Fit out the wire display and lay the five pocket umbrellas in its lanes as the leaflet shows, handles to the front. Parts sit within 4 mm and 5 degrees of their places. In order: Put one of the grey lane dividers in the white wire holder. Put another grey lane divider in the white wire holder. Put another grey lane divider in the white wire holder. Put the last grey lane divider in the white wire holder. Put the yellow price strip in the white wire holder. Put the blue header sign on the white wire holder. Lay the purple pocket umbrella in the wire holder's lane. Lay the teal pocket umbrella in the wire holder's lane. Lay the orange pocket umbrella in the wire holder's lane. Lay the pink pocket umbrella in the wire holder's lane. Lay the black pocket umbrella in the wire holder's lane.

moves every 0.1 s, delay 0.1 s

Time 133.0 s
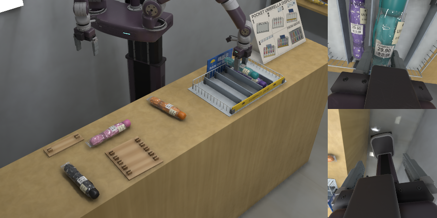C539 R401772695500600501412500547094e401660737 L598807705499600500423499437047e553698715

L499533500
L499530500
L499523500
L499514501
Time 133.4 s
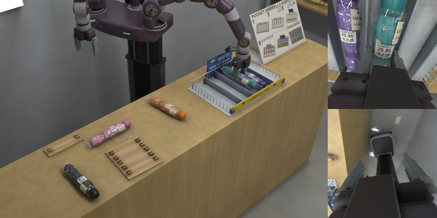C539 R401772695500600501412500547094e401660737 L598822705499600500423500437047e557710714

hold
L498499501
L498498500
hold
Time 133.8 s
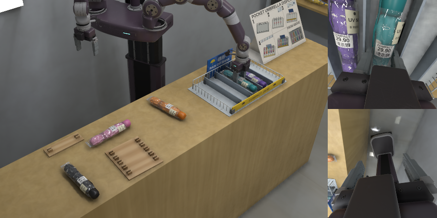C539 R401772695500600501412499547094e401660737 L598826705500600500423500437047e557713714

L499500500
L499504501
L499506501
L499505501
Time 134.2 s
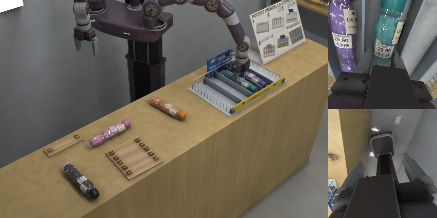C539 R401772695500600501412499547094e401660737 L598827705500600500423500437047e557714714

L499503500
hold
L499500500500500500510
L499500501500499500506
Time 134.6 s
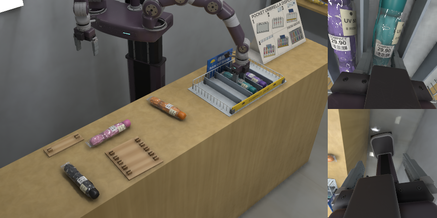C539 R401772695500600501412499547094e401660737 L598829705500600500423500437047e558716714

hold
hold
L499499500
hold
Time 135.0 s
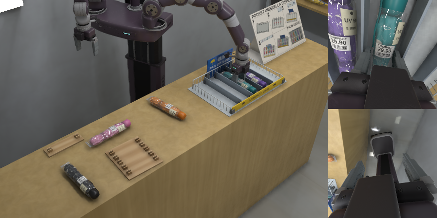C539 R401773695500600501412499547094e401660737 L598829705499600500423500436053e558716714

hold
L499486500
L499473500
L497462499
L492457497
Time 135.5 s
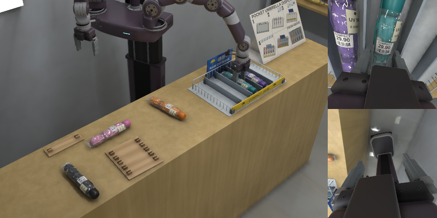C539 R401772695500600501412499547094e401660737 L598824705500600500423500436053e557711714

L481460489
L468469481500499500527
L456480475500498500500
L448487471500498501500
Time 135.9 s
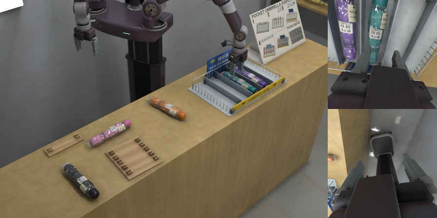C539 R401772696500600501412499547094e401660737 L591808700501600500423501436061e550695712

L445490468500498501500
L444490468500498501500
L443490468499497501500
L444491469
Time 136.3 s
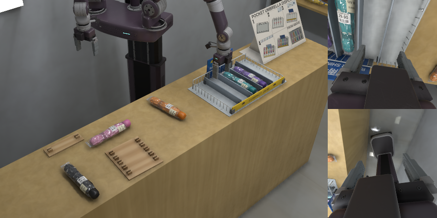C539 R401773695500600501412499547094e401660737 L568803688501600501426501433080e538685703

L444491470499498501500
L443491471500498501500
L443490472500498501500
L441490474499497501500
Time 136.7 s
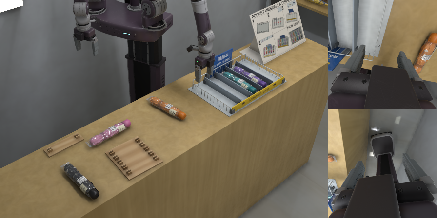C539 R401773695500600501412499547094e401660737 L544800675501600501428502430080e523679694

L440491477
L439491480499498502500
L438491484499498502500
L438490487499498502500
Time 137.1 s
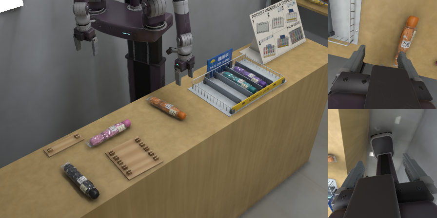C539 R401773695500600501412499547094e401660737 L519796665501600501431502428080e506674688

L440491493500498501500
L446493498500498501500
L457494501499498502500
L471496503
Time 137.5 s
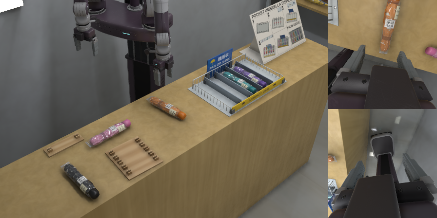C539 R401773695500600501412499547094e401660737 L494792661502600501433502426080e490671687

L485497503
hold
L499499501
hold
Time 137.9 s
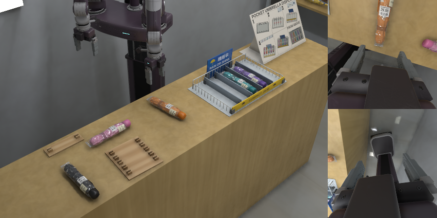C539 R401773695500600501412499547094e401660737 L487791662500600500434501425080e486670689

L500501500500500500492
L505508497
L511517494
L518527490500499500500
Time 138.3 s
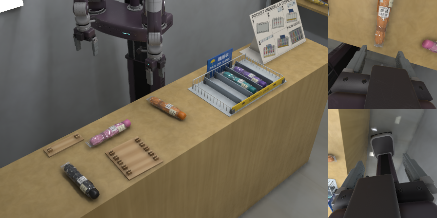C539 R401773695500600501412500547094e401660737 L487793661500600501434500425072e487671687

L522532487
L521535488
L517534490
L512532494
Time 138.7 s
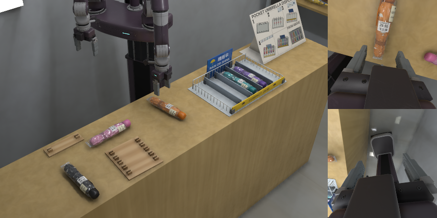C539 R401773695500600501412500547094e401660737 L496806655500600501434501424072e493683676

L507529497499499500500
L503528499
L501528500
L500525501
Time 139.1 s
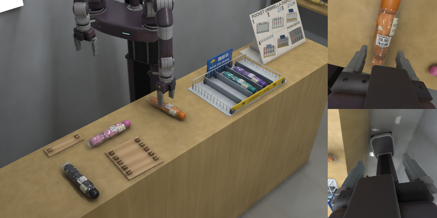C539 R401773695500600501412500547094e401660737 L499820653499600501435501424072e497695670

L500521502
L500512502
L500504501
L499500502
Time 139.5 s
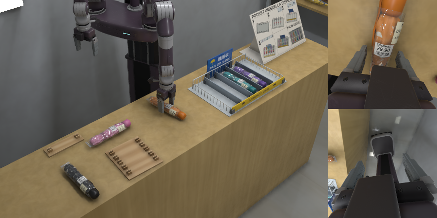C539 R401773695500600501412499547094e401660737 L500830653500600501435501424072e497704667

hold
hold
L500499500500500500460
L500499500500500500460
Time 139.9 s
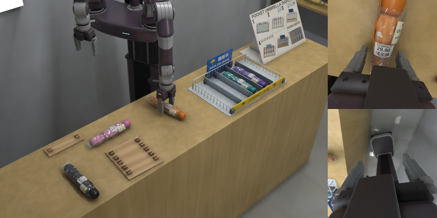C539 R401773695500600501412500547094e401660737 L500830653500600501435500424072e497704666

L500500501500500500460
L499500502499500500490
L499500502500500500490
L500500502500500499490
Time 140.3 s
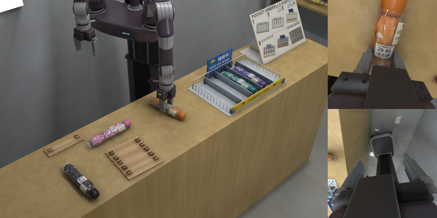C539 R401773695500600501412499547094e401660737 L500830653499600501435500424047e497704666

hold
hold
hold
hold
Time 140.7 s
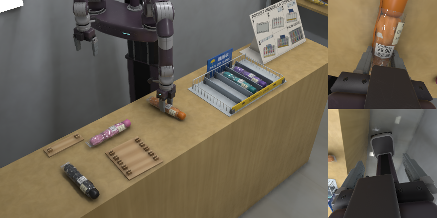C539 R401773695500600501412499547094e401660737 L500830653500600501435501424047e497704666

hold
L500487501
L500473501
L500460502
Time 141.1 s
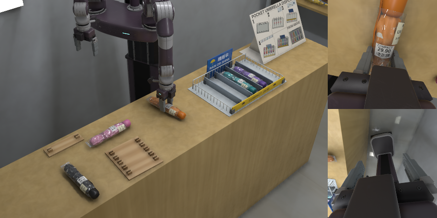C539 R401773695500600501412499547094e401660737 L500828653500600501435501424047e497703667

L502453504
L510453507500501500500
L520458511
L534468518501502500500
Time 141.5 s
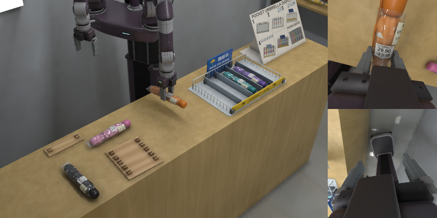C539 R401773695500600501412499547094e401660737 L501810654500600500435500424047e497686675

L545478524501503500500
L553486528501503500500
L557490531501503499500
L557492532501503499500
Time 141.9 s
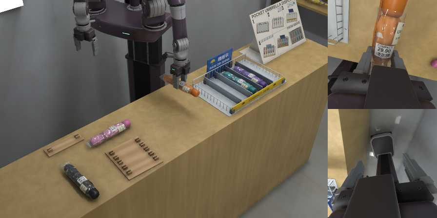C539 R401773695500600501412500547094e401660737 L519800663499600500432499427047e509678685

L557491531500503499500
L557491532501503499500
L557491532501504498500
L557492532501504498500
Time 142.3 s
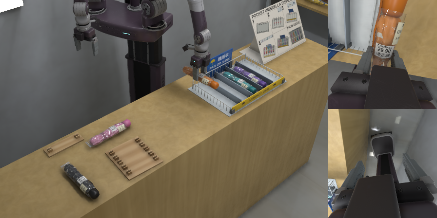C539 R401773695500600501412500547094e401660737 L544797675498600500428499430047e523677696

L557492531501503499500
L554492530501503499500
L549492527500503499500
L537494521500502499500
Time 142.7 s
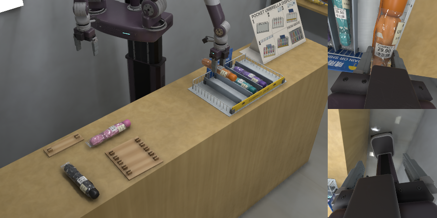C539 R401773695500600501412500547094e401660737 L568794687499600500424499435047e535679705

L525495515
L512497508
hold
L500498501
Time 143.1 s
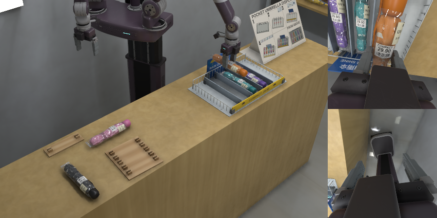C539 R401772695500600501412500547094e401660737 L580793694499600500423499436047e540681709

hold
hold
hold
L501509499
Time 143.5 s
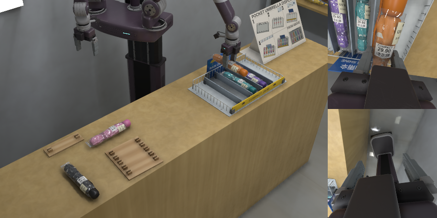C539 R401773695500600501412499547094e401660737 L580793694500600500423500436047e540681710

L502519497
L502528496
L503534496500501499500
L502535497
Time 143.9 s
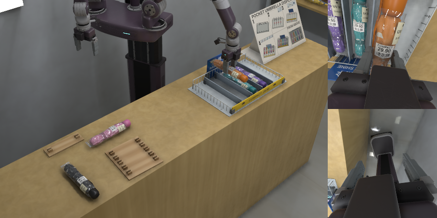C539 R401773695500600501412500547094e401660737 L582803692499600501423500436047e544687708

L500534499
L499534500
L498532501
L498526501
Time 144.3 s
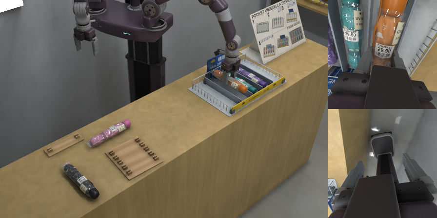C539 R401772695500600501412500547094e401660737 L582818692499600501423500437047e549700705

L499519500
L499510500
hold
hold
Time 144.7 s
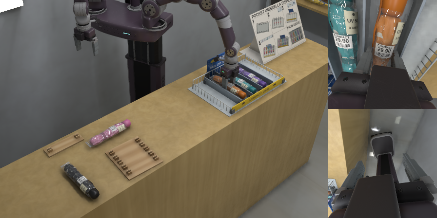C539 R401773695500600501412499547094e401660737 L582826691500600501423500437047e551707704

hold
L499502501
L499506500
L500506500
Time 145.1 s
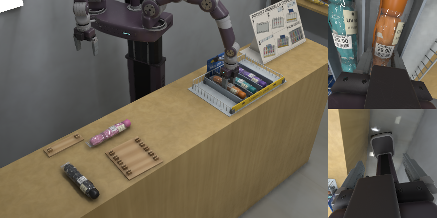C539 R401773695500600501412500547094e401660737 L582827692500600501423500437047e551708704

L500504500
hold
L498500501500500500510
L499500501500500500506
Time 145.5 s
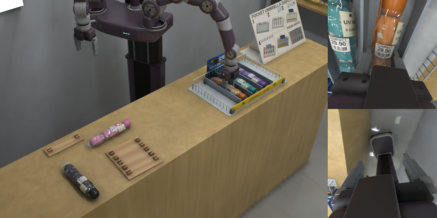C539 R401773695500600501412499547094e401660737 L582829691500600501423500437049e552710704

hold
hold
hold
hold
hold
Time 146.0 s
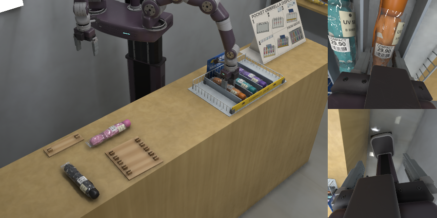C539 R401773695500600501412499547094e401660737 L582829691500600501423500437053e552710704

L499486501
L498472500
L496462499500499500500
L492457497500497500500
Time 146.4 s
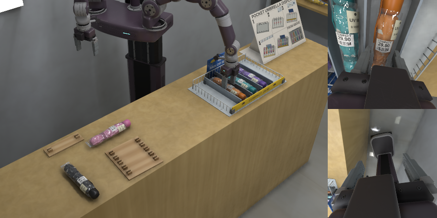C539 R401773695500600501412499547094e401660737 L582822691500600501423501436053e550705704

L480462490500494501500
L467472482500490501527
L455483474500486501500
L447489469500483500500
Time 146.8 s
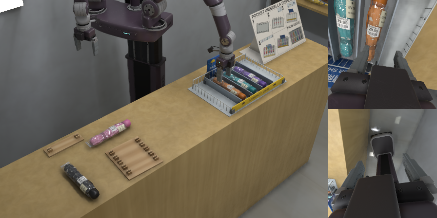C539 R401772696500600501412499547094e401660737 L572807686500600500431501428076e542691702

L445493469500483500500
L444493469499483501500
L443493469499482501500
L443493469499482501500
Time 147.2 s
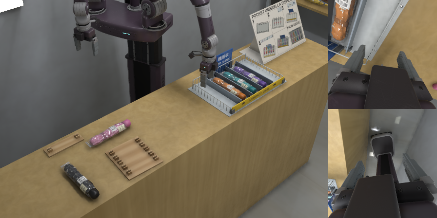C539 R401773695500600501412499547094e401660737 L548804672501600501451501413080e529684693

L443493469499482501500
L443493469499482501500
L443493469499482502500
L443493469499483502500
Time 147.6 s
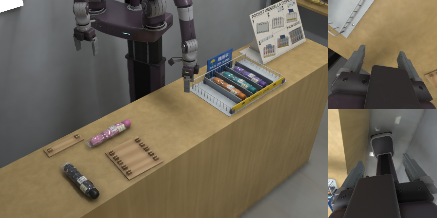C539 R401773695500600501412499547094e401660737 L525801659501600501477501403080e513680684

L443493469499483501500
L443493469499482501500
L444493469499482501500
L444493470499482501500
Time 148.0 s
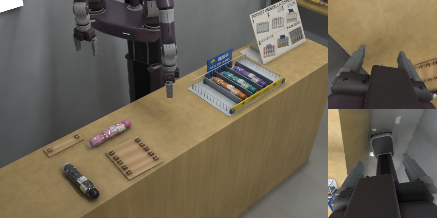C539 R401773695500600501412499547094e401660737 L500799645501600501503501400080e496680677

L444493470499483501500
L443493470499483501500
L443492469499482501500
L444493469499482501500
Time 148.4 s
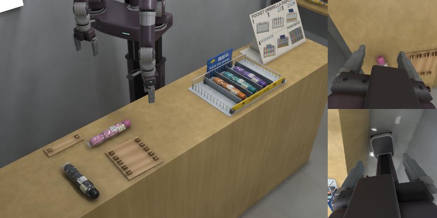C539 R401773695500600501412499547094e401660737 L477796632501600501528501404080e481682673

L443493469499482501500
L445493470499483501500
L447493472499483501500
L453494475499485501500
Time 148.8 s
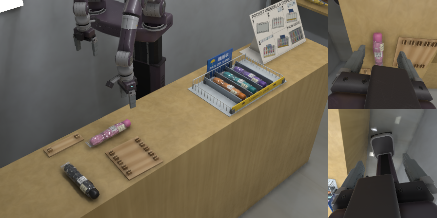C539 R401773695500600501412499547094e401660737 L453793619501600501553501415080e468688668

L464495481499489501500
L475497487499492501500
L487498494
hold
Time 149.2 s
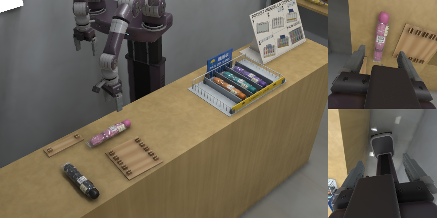C539 R401773695500600501412500547094e402659737 L439792611500600501565501424080e460695665

hold
L500499501499499500500
hold
L500499501500500500500
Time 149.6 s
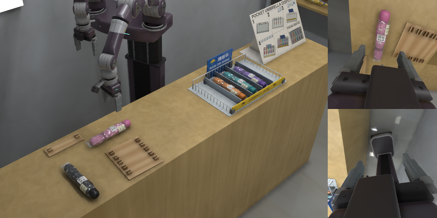C539 R401773695500600501412499547094e402659737 L439791611500600500566500425080e459696665

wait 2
L500499502
hold
L500499502
L501499502
hold
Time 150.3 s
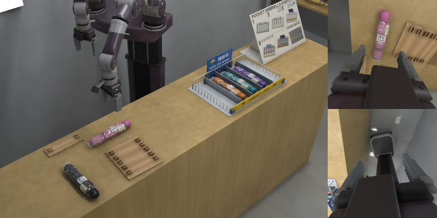C539 R401773695500600501412500547094e401659737 L439792611500600501565500424080e459696665

hold
hold
B504499500
B514495500
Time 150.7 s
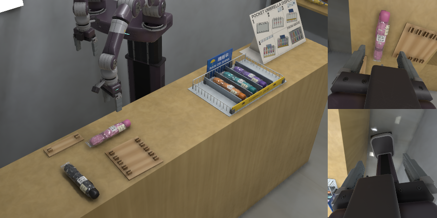C539 R401773695500600501412500547094e401660737 L439792611500600501565500424080e460696665

B527489500
B538485500
B543484500
B540485500
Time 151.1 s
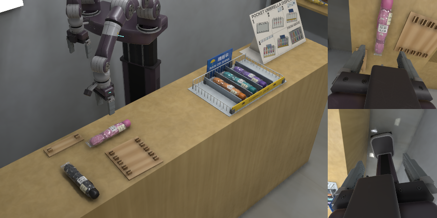C539 R391772687500600501412499547094e393660730 L429791603500600500565500424080e451696658

L501499501 B532488500
B517494500
hold
hold
